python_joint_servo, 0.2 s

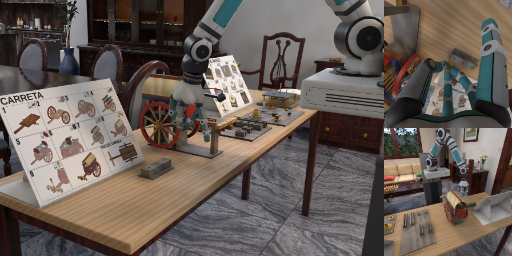R joints -29 32 117 -22 25 -11, 519 214 942, 21 -6 -98, 49 87 5, 5, tips 0 -11 146, 94 -31 144, 6 8 146, -6 9 146, -92 -30 144. Torso joints 764. Base. Camera -82 1272 1276, 46 -85 -27, -88 -48 3
arm.servo_j([-0.514, 0.552, 2.034, -0.386, 0.429, -0.195])
arm.gripper.move(0.005)
arm.move_thumb(0.000, -0.011, 0.146)
arm.move_index(0.094, -0.031, 0.144)
arm.move_middle(0.006, 0.008, 0.146)
arm.move_ring(-0.006, 0.009, 0.146)
arm.move_little(-0.092, -0.030, 0.144)
torso.move(0.764)
base.move(0.000, 0.000, 0.000)

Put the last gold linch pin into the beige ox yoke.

arm.servo_j([-0.452, 0.459, 2.130, -0.379, 0.463, -0.106])
arm.gripper.move(0.003)
arm.move_thumb(0.000, 0.010, 0.131)
arm.move_index(0.093, -0.030, 0.144)
arm.move_middle(-0.005, -0.008, 0.133)
arm.move_ring(0.005, -0.007, 0.133)
arm.move_little(-0.089, -0.029, 0.146)
